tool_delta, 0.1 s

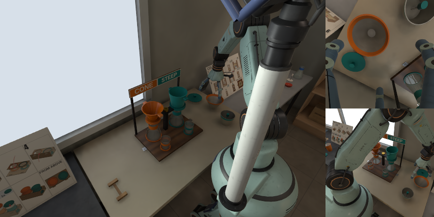R 324 670 993, -1 100 0, -65 -1 -76, 142, tips 0 -80 146, 69 40 147, -70 40 147. Base. Camera 841, 0 64 77, 100 0 0

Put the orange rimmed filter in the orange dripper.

R509470536501500499500t500499500i501500500m500500500 B500500500
